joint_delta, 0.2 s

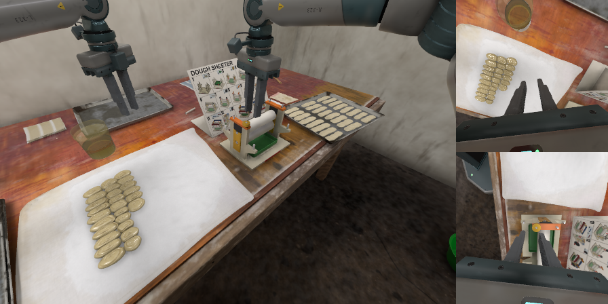R joints 120 17 -112 79 -59 85 113, 659 -79 226, 0 -1 -100, 85 53 -1, 35. L joints 119 42 -106 85 -70 96 111, 650 310 238, 0 0 -100, 94 -34 0, 29. Torso joints 604. Base. Head 0 42. Camera 140 1 516, 74 0 -67, 0 -100 0

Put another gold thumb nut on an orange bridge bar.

R484518534509473524290500 B500500500 E499500
